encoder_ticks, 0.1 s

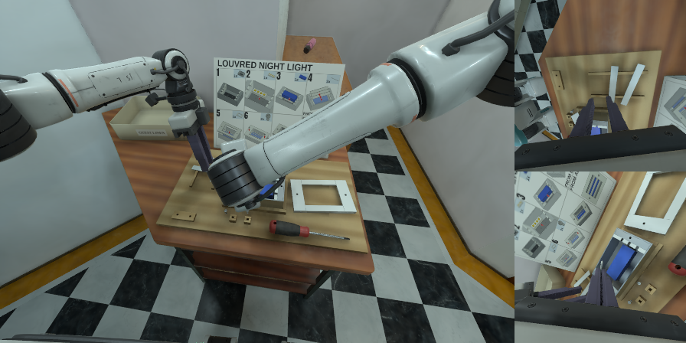R joints 111 -2 -118 108 -123 70 15, 489 61 908, 68 7 -73, -70 -27 -67, 2. L joints 91 28 -96 61 -72 89 -57, 544 177 883, -20 -18 -96, 98 0 -20, 29. Torso joints 332. Base. Head 4 48. Camera 149 5 1299, 67 4 -74, 6 -100 0
3306,2022,704,3272,653,2839,2221,2,3079,2366,954,2743,1230,3064,1404,29,332,0,0,2048,2089,2595

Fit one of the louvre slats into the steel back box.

3280,2053,721,3250,711,2865,2278,0,3088,2366,924,2805,1141,3007,1381,29,332,0,0,2048,2089,2595
